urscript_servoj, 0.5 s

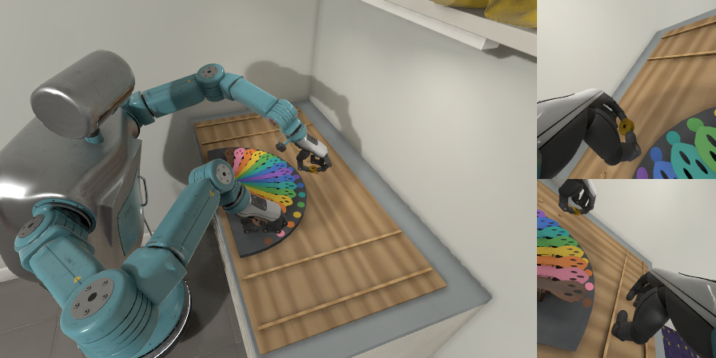R joints 132 47 -98 120 73 -80 75, 559 -169 124, 0 0 -100, 100 0 0, 13, tips 17 27 107, 17 67 108, 6 43 74. L joints 124 19 -106 70 79 -59 51, 727 98 86, 1 0 -100, -99 10 -1, 11, tips 17 -28 107, 18 -64 108, 7 -43 65. Torso joints 125. Base. Camera 539 -632 719, 5 74 -67, 100 -6 1
servoj([2.3055, 0.8126, -1.7098, 2.0864, 1.2787, -1.3895, 1.3090]) # right
rq_move(221) # right
set_thumb([0.017, 0.027, 0.107]) # right
set_index([0.017, 0.067, 0.108]) # right
set_middle([0.006, 0.043, 0.074]) # right
servoj([2.1715, 0.3305, -1.8538, 1.2227, 1.3826, -1.0344, 0.8976]) # left
rq_move(226) # left
set_thumb([0.017, -0.028, 0.107]) # left
set_index([0.018, -0.064, 0.108]) # left
set_middle([0.007, -0.043, 0.065]) # left
set_torso([0.125])
set_base([0.000, 0.000, 0.0000])

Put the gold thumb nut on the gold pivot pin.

servoj([2.3054, 0.8116, -1.7101, 2.0862, 1.2780, -1.3900, 1.3097]) # right
set_middle([0.006, 0.044, 0.074]) # right
servoj([2.3315, 0.5079, -1.8540, 1.7945, 1.3059, -1.2113, 1.3059]) # left
rq_move(236) # left
set_thumb([0.018, -0.029, 0.105]) # left
set_index([0.018, -0.061, 0.106]) # left
set_middle([0.006, -0.043, 0.066]) # left
set_base([0.000, 0.000, -0.0003])
